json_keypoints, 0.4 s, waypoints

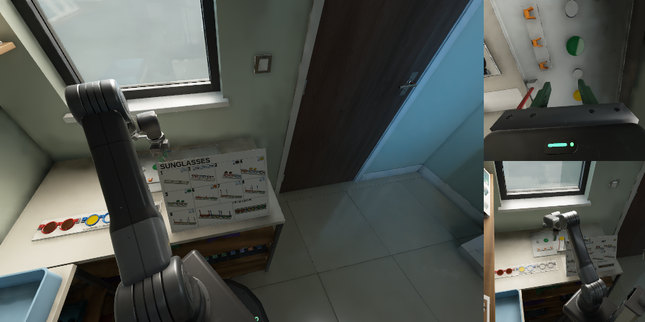R 640 -286 96, 0 0 -100, 78 -63 0, 54. Base. Head -46 45. Camera -111 -60 777, 49 -51 -71, -72 -69 0
{"arm": {"points": [640.4, -286.2, 215.7, 611.3, -262.7, 95.8, 668.7, -309.1, 95.5]}, "base": [0.0, 0.0, 0.000], "head": [-0.806, 0.789]}

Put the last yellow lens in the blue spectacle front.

{"arm": {"points": [627.7, -368.5, 199.6, 599.0, -344.5, 79.8, 655.5, -391.7, 79.4]}}
